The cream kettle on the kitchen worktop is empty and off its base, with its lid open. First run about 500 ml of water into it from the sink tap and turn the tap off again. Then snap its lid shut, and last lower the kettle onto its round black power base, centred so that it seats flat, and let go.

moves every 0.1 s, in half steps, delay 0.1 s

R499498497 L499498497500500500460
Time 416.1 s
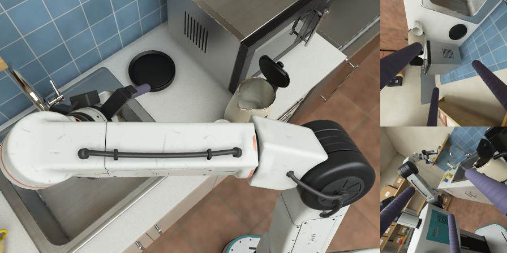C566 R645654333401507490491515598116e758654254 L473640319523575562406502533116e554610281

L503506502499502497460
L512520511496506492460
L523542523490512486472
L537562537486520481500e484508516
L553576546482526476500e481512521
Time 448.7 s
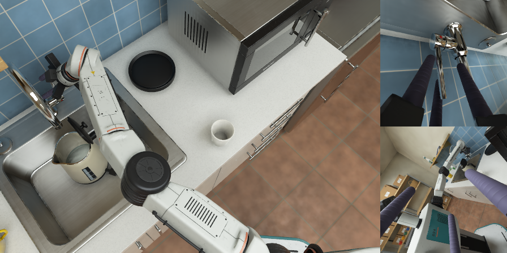C566 R645654333401507490491515598116e758654253 L388730386429570509484496401055e480681294

L536460493
R503498495 L552452487504498505500
L561454481505496506500
L564468473511492505500e473508450
L567488466518486502500
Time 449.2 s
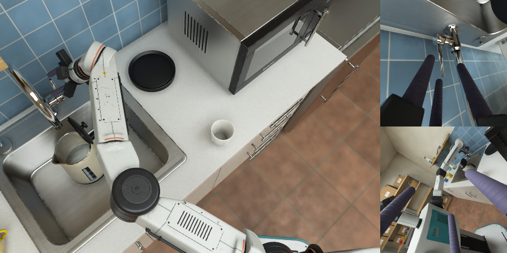C566 R645654333401507490491515598116e758654253 L400720384426567510486500401055e475678284

L566500460522482500460
L574504456524480500460
L579504452527480499460
L576508445527478499467
L569514438527478499500
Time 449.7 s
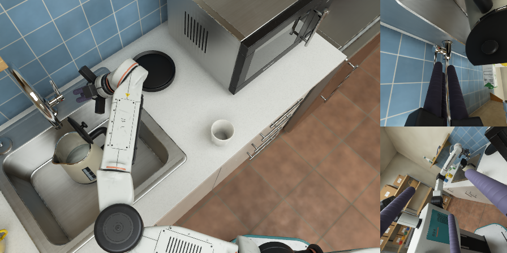C566 R645654333401507490491515598116e758654253 L422721371424563514504526403008e466688264

L553522429530478499500
L534528422530478499500
L513528420527480499500
L493524425526482498500
L472518435521484497500
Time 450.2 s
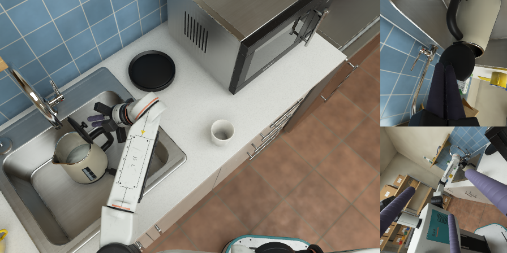C566 R645654333401507490491515598116e758654253 L429728351422560517521551416008e464707244

L458512445517488500500
L448514448517488500500
L444522447520486499500
L447534450522488500500
L457542456519490501500
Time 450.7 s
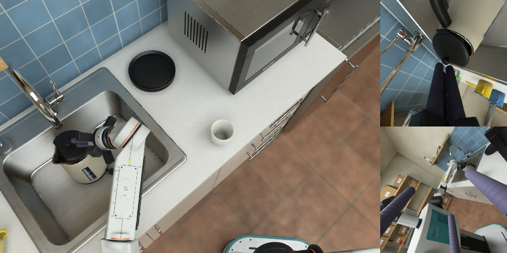C566 R645654333401507490491516598116e758654254 L415735337421559518532564430008e468721230

L470540470512494501500
L482532480507496500500
L489526488
L494524491
L497514493
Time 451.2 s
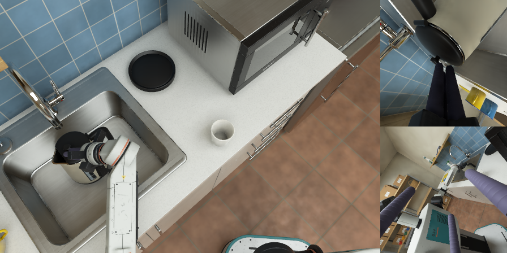C566 R645654333401507490491516598116e758653254 L409743332420557519534569436008e471725224

hold
hold
hold
hold
hold
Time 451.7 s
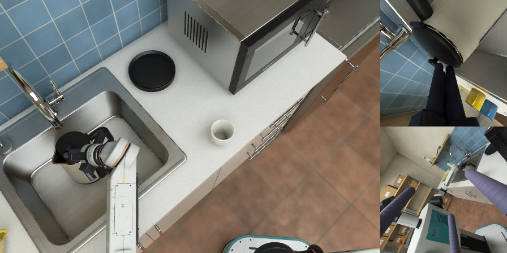C566 R645654333401507490491516598116e758653254 L409744332420557520534569436008e471725223

hold
hold
hold
hold
hold
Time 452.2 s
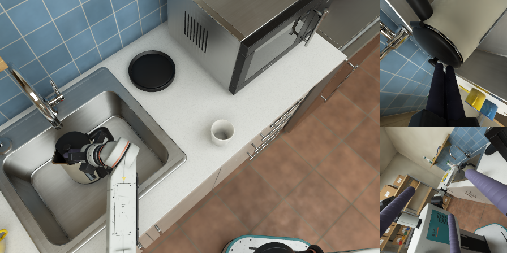C566 R645654333401507490491516598116e758653254 L409744332420557520534569436008e471725223

hold
hold
hold
hold
hold
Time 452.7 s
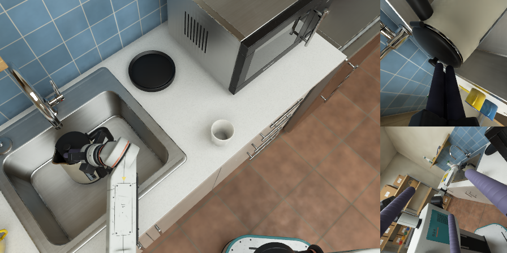C566 R645654333401507490491516598116e758653254 L409744332420557520534569436008e471725223

hold
hold
hold
hold
hold
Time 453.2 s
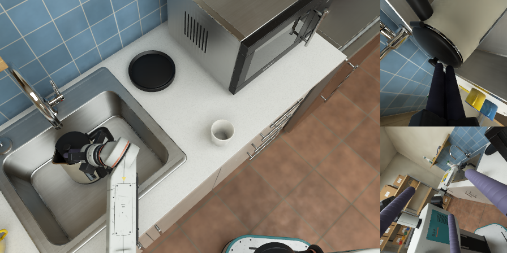C566 R645654333401507490491516598116e758653254 L409744332420557520534569436008e471725223

hold
hold
hold
hold
hold
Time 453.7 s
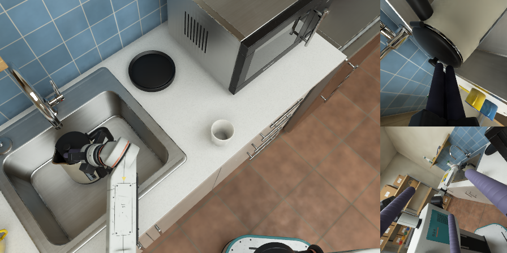C566 R645654333401507490491516598116e758653254 L409744332420557520534569436008e471725223

hold
hold
hold
hold
hold
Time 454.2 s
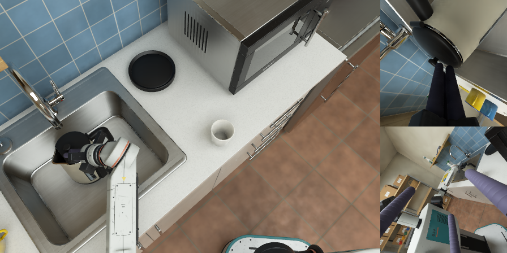C566 R645654333401507490491516598116e758653254 L409744332420557520534569436008e471725223

hold
hold
hold
hold
hold
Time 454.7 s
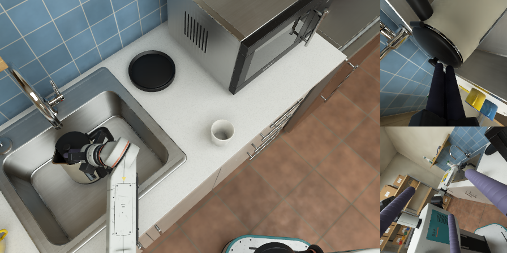C566 R645654333401507490491516598116e758653254 L409744332420557520534569436008e471725223

hold
hold
hold
hold
hold
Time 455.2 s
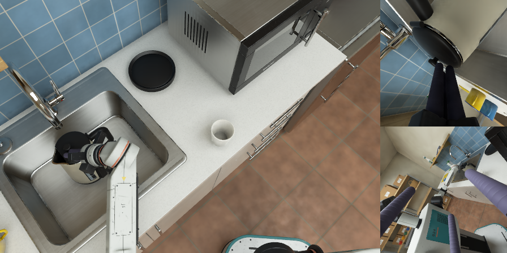C566 R645654333401507490491516598116e758653254 L409744332420557520534569436008e471725223

hold
hold
hold
hold
hold
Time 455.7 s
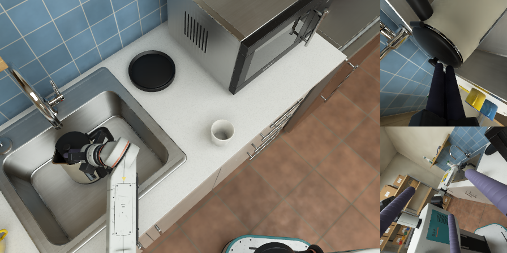C566 R645654333401507490491516598116e758653254 L409744332420557520534569436008e471725223

hold
hold
hold
hold
hold
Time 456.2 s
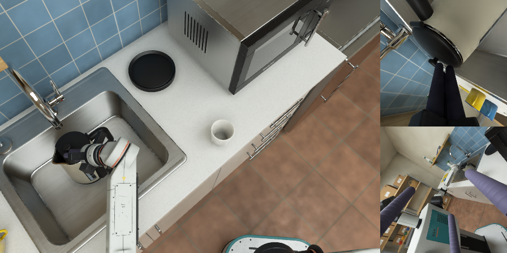C566 R645654333401507490491516598116e758653254 L409744332420557520534569436008e471725223

hold
L514476493
L527452492501498498500
L534444499516486494500
L535454509528474490540e494502534
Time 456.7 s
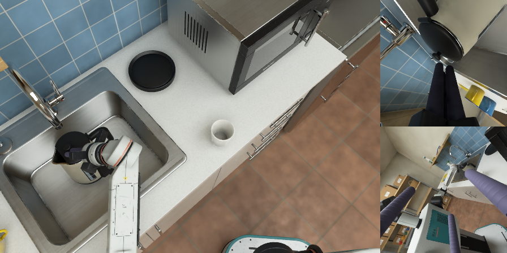C566 R645654333401507490491515598116e758654254 L413737331421558519538572441008e471725224

L533468520537468489540
L527480521542464488540
L524492521544464489540
L526498522544466492527
L528508524546470493500e500508517
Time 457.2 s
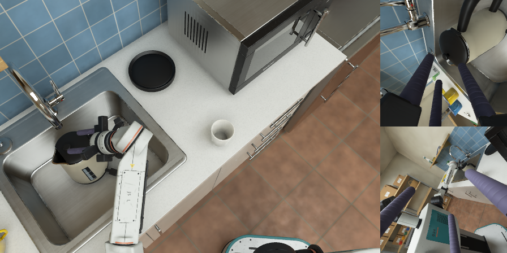C566 R645654333401507490491516598116e758653254 L420733337421559517557580483065e469725232

L528516526551474493500e505516511
L530524527552476494500e507520504
L530528527552478494500e509524501
L529534529554482495500e512528496
L530538530555484494500e516532491
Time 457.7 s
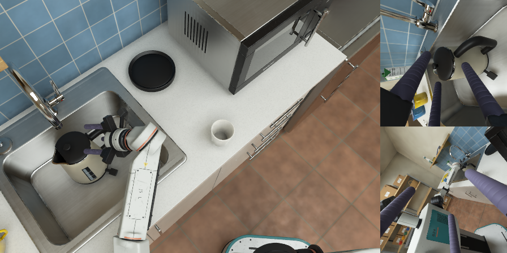C566 R645654333401507490491516598116e758654254 L428739345420555525560572535074e471729234

L530540527556488489500e520538489
L527538528553492485500e513522480
L526540525552496480500e510512471
L523538523550500473500
L518538517542508466500
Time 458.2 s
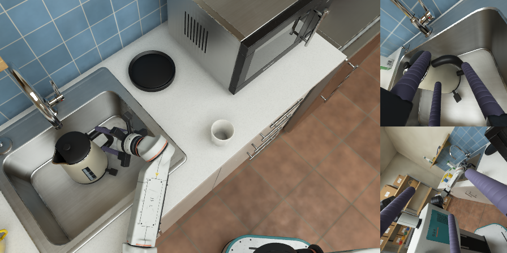C566 R645654333401507490491516598116e758654254 L436752354426549546564530571074e476738228

L513534513534514460500
L510530507523516462500
L507520504516514470500
L503510499508508481500
L501500498
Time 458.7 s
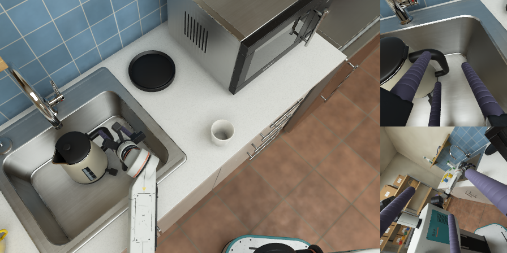C566 R645654333401507490491515598116e758653254 L438759356448557563575494566074e480743220

hold
hold
hold
hold
L501498498
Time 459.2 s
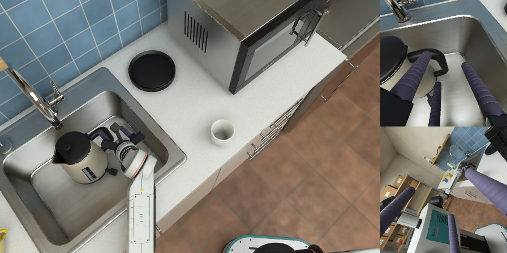C566 R645654333401507490491516598116e758653254 L438759356448557563575494566074e480743220

L500498500
hold
hold
hold
L493514510
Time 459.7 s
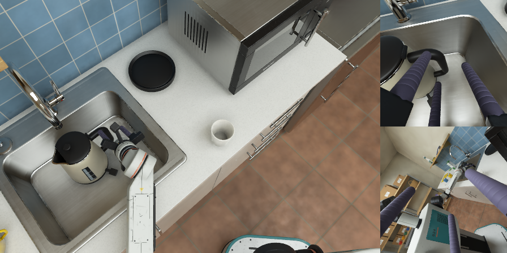C566 R645654333401507490491516598116e758653254 L438759356448558563575494566074e480742220

L483530522500498500500e496504524
L476534528
L478532529
L478528526
L479522524502500501500
